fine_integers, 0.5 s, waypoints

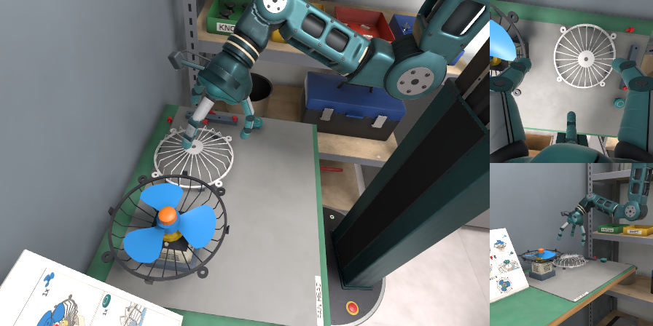R 460 0 178, 28 1 -96, -48 -86 -15, 137, tips 0 -77 153, 67 39 152, -67 39 153. Base. Camera 418 427 578, -6 -63 -77, -100 0 8
46015,-21,17760,-29296,7889,-4188,13737,0,-7679,15275,6675,3854,15250,-6676,3854,15295,0,0,0

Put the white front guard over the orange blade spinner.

44758,-4380,17453,-29822,9884,-44,13773,0,-7691,15271,6682,3892,15319,-6691,3897,15288,-21,0,0
